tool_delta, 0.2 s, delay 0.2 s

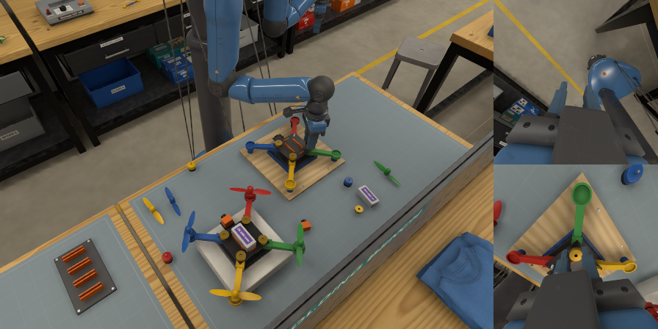R 213 827 755, 0 100 0, 15 0 -99, 25. L 326 810 1458, 0 100 0, -20 0 -98, 33. Base. Camera 1720, 0 78 62, 100 0 0

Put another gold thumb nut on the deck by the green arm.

R500500508500500500475 B500500500
